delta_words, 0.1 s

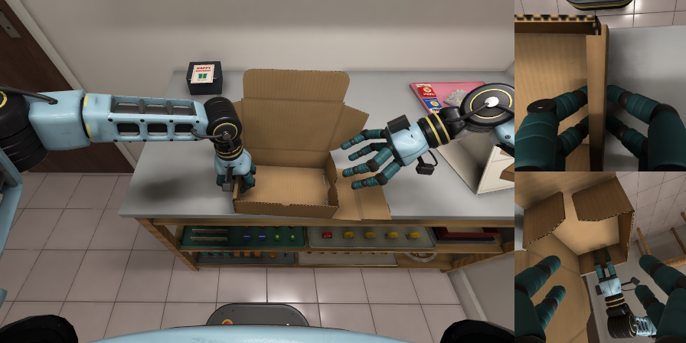R 204 387 293, -74 67 2, -24 -24 -94, 79, tips 19 -48 131, 19 47 131, -19 47 131, -19 -48 131. L -48 510 320, 9 100 0, -99 9 6, 3, tips 19 11 128, 19 -8 130, -19 -8 130, -19 11 128. Base. Head 1 55. Camera 1341, 0 82 58, 100 0 0

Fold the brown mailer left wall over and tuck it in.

R left 6 up 11 near 40 tipnear 12 cw 10 tipleft 8 open 1t500500500i500501501m500500500r500500500 L left 33 near 17 ccw 1 close 3t500483491i500533475m500535474r500471481 B500500500
